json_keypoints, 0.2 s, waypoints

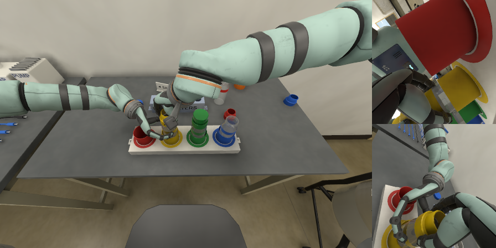R 411 57 147, -1 0 -100, 66 75 0, 41, tips 13 12 105, 19 65 105, 3 67 105. L 409 56 93, 10 -95 -29, 99 10 0, 41, tips 13 -10 105, 18 -64 105, 4 -64 105. Base. Head 0 43. Camera 173 0 443, 59 0 -81, 0 -100 0
{"right": {"points": [411.8, 57.2, 266.9, 390.9, 34.4, 147.0, 431.5, 80.0, 146.8], "thumb": [12.8, 12.3, 104.5], "index": [18.7, 65.4, 105.2], "middle": [3.3, 66.6, 105.2]}, "left": {"points": [397.7, 170.4, 128.0, 440.0, 59.5, 92.7, 379.0, 53.1, 92.9], "thumb": [13.3, -10.3, 104.8], "index": [17.6, -64.1, 105.2], "middle": [3.6, -64.3, 105.0]}, "base": [0.0, 0.0, 0.000], "head": [0.000, 0.751]}

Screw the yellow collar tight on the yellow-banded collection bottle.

{"right": {"points": [412.2, 58.7, 266.5, 390.3, 49.4, 146.6, 432.8, 67.4, 146.4], "thumb": [15.0, 43.1, 95.5], "index": [17.5, 45.7, 100.2], "middle": [3.8, 55.2, 102.2]}, "left": {"points": [397.3, 170.6, 127.9, 432.5, 58.9, 92.7, 385.8, 54.1, 92.8], "thumb": [15.3, -42.9, 96.2], "index": [17.0, -42.9, 99.5], "middle": [3.2, -53.4, 102.2]}, "base": [-0.2, 0.1, 0.000]}
